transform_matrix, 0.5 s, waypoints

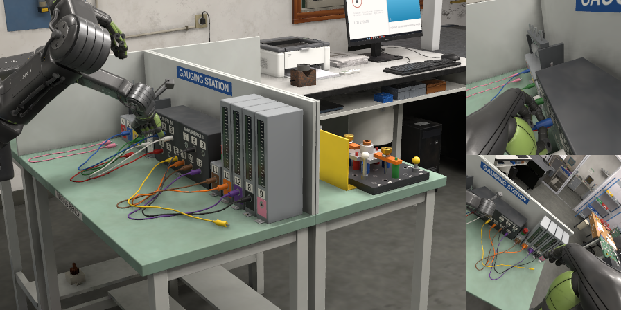R 299 -167 441, 0 0 -100, 100 0 0, 96, tips 15 -12 123, 21 106 124, 4 106 125, -13 107 122, -28 104 102. L 626 212 95, 46 2 -89, 0 -100 -2, 1, tips 16 -36 105, 18 -58 108, 7 -45 62, -10 -43 56, -22 -42 51. Base. Camera -246 -1670 710, 49 81 -31, 85 -52 -3
right matrix: 0.000 1.000 0.001 0.299 1.000 0.000 0.000 -0.167 0.000 0.001 -1.000 0.441; gripper: 0.096; thumb: 0.015 -0.012 0.123; index: 0.021 0.106 0.124; middle: 0.004 0.106 0.125; ring: -0.013 0.107 0.122; little: -0.028 0.104 0.102
left matrix: 0.887 -0.004 0.462 0.626 -0.012 -1.000 0.015 0.212 0.461 -0.019 -0.887 0.095; gripper: 0.001; thumb: 0.016 -0.036 0.105; index: 0.018 -0.058 0.108; middle: 0.007 -0.045 0.062; ring: -0.010 -0.043 0.056; little: -0.022 -0.042 0.051
base: 0.000 0.000 0.000

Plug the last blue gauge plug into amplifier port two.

right matrix: 0.001 1.000 -0.001 0.302 1.000 -0.001 -0.001 -0.167 -0.001 -0.001 -1.000 0.440
left matrix: 0.884 -0.003 0.468 0.627 -0.014 -1.000 0.020 0.212 0.468 -0.024 -0.883 0.096; gripper: 0.000; thumb: 0.016 -0.035 0.105; index: 0.018 -0.059 0.108; middle: 0.007 -0.044 0.063; ring: -0.010 -0.044 0.055; little: -0.022 -0.042 0.050
base: 0.000 0.000 -0.001
